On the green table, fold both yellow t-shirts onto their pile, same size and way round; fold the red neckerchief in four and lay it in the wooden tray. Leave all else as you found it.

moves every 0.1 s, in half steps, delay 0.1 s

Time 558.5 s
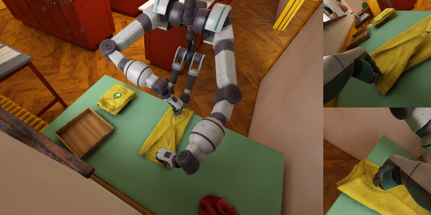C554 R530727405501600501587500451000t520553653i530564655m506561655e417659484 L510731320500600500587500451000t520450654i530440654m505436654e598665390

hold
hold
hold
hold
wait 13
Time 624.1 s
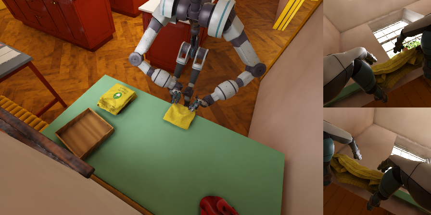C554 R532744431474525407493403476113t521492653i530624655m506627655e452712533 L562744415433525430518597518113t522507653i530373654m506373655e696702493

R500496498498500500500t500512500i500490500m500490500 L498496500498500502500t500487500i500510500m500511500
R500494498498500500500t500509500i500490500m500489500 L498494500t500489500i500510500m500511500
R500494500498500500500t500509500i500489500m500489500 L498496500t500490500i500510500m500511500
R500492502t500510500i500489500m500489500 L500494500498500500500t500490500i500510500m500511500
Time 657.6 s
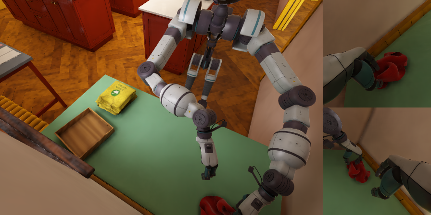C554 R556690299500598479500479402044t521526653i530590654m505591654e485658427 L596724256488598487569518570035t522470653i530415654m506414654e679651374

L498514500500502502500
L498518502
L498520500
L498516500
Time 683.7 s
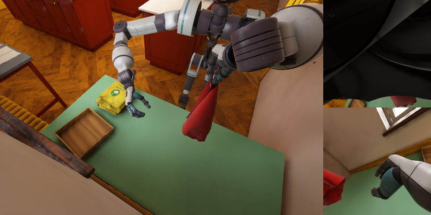C554 R479690382579543455451500413044t521526653i530590654m505591654e431655541 L550594353499600509504509400000t519453654i531440654m506439655e636563381

hold
hold
hold
hold
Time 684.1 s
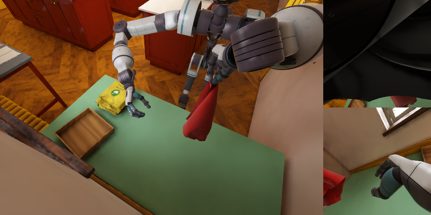C554 R479690382579543455451500413044t521526653i530590654m505591654e431655541 L550594353499600509504509400000t519453654i531440654m506439655e636563381

hold
hold
hold
hold
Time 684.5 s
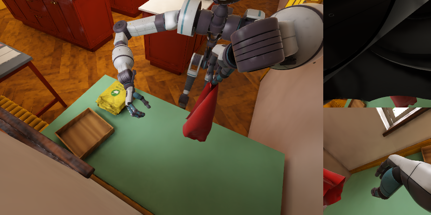C554 R479690382579543455451500413044t521526653i530590654m505591654e431655541 L550594353499600509504509400000t519453654i531440654m506439655e636563381

hold
hold
hold
hold
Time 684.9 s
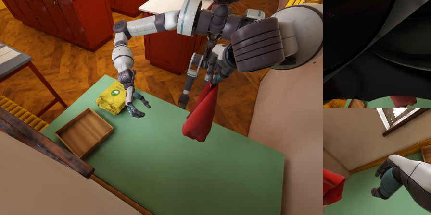C554 R479690382579543455451500413044t521526653i530590654m505591654e431655541 L550594353499600509504509400000t519453654i531440654m506439655e636563381

hold
hold
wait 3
R510496499498500496500t500504500i500498500m500498500
R522492496495502492500t500506500i500496500m500495500
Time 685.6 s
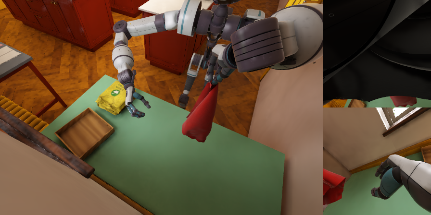C554 R479690382579542455451500413044t521526653i530590654m505591654e431655541 L550594353499600509504509400000t519453654i531440654m506439655e636563381

R538490495493502489500t500505500i500496500
R547486492491502485500t500501500i500499500m500499500
R553486489490502483500t501505499i500497500m500499500
R555484487490504483500t500501500i500499500m500499500
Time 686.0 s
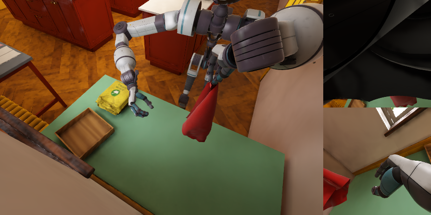C554 R487687381581533452450499414036t521531653i530587654m506587654e432658540 L550594353499600509504509400000t519453654i531440654m506439655e636563381

R555484487490502483500t500502500e511536483
R555486489490502483500t500508498i500495499m500497499e525572490
R555486487490502481500t500499500i500499500m501500500e542602494
R553486487488504483500m500499500e554618495
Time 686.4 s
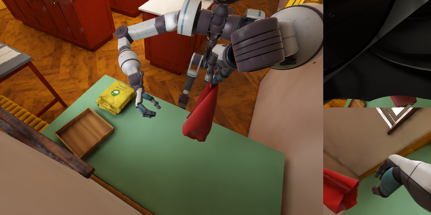C554 R498683378584521449448500415027t522536652i530583654m506585654e436671537 L550594353499600509504509400000t519453654i531440654m506439655e636563381

R551484485488504483500e561616491
R551486485488504483500e565614486
R551486484488504483500e571608482
R551488482488502483500e574604479
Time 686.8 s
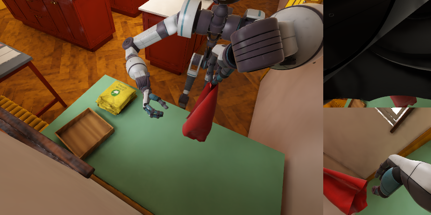C554 R508680375584507446446500416032t521532653i530584654m506585654e448693535 L550594353499600509504509400000t519453654i531440654m506439655e636563381

R553488481488502483500e580596475
R553488481488502483500e582592475
R553488481488504483500e586586472
R551488482490504483500
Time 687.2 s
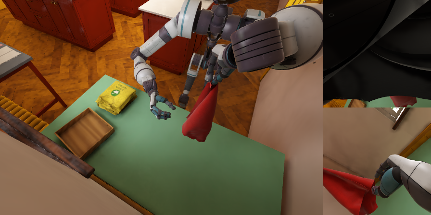C554 R518677371583493445445499417032t521532653i530584654m506585654e464711530 L550594353499600509504509400000t519453654i531440654m506439655e636563381

R543490484491502485500
R533494487493502489500 L500500500
R517496492
hold
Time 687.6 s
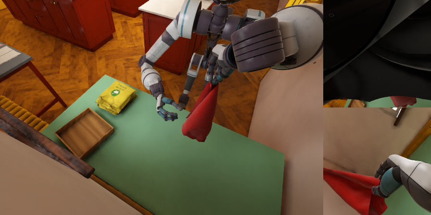C554 R526675368581483444443500418032t521532653i530584654m506585654e476720526 L550594353499600509504509400000t519453654i531440654m506439655e636563381

hold
hold
hold
hold
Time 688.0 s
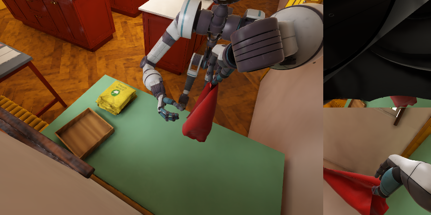C554 R526674368581482444443500418032t521532653i530584654m506585654e476720526 L550594353499600509504509400000t519453654i531440654m506439655e636563381

R504500498
R507500493
R513500489
R517500486
R519500486
